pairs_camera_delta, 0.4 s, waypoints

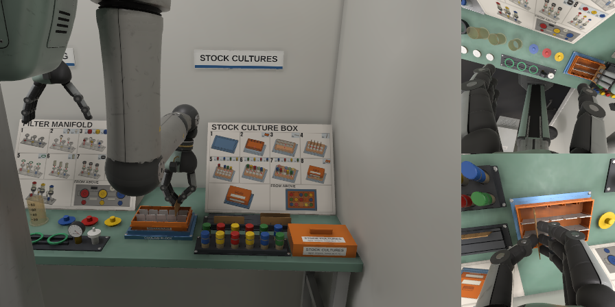R -153 129 976, -12 97 22, -99 -13 0, 0, tips 0 -8 144, 23 6 146, 0 6 147, -23 7 146. L -466 -105 914, -1 95 31, 98 -5 18, 126, tips 0 76 145, 23 -74 147, 0 -74 147, -23 -74 147. Base. Camera 529, 1 -95 -32

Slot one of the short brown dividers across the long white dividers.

R: position x=+0 y=+3 z=+1 rotation rx=-0.3 ry=+0.0 rz=+0.3 thumb thumb_x=+0 thumb_y=+10 thumb_z=-4 index index_x=+0 index_y=-4 index_z=-2 middle middle_x=+0 middle_y=-7 middle_z=-3 ring ring_x=+0 ring_y=-4 ring_z=-2 | L: position x=+1 y=+0 z=+0 rotation rx=-0.1 ry=+0.0 rz=+0.0 | base forward=+0 left=+0 turn_left=+0.0
